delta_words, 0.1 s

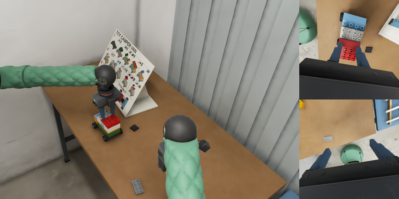R 105 737 498, 0 100 0, 46 0 -89, 110. L -141 874 915, 1 100 -1, 79 0 61, 38. Base. Camera 993, 3 65 76, 100 -5 0

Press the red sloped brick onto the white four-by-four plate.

R right 0 tipaway 0 L left 1 down 17 tipaway 0 B500500500
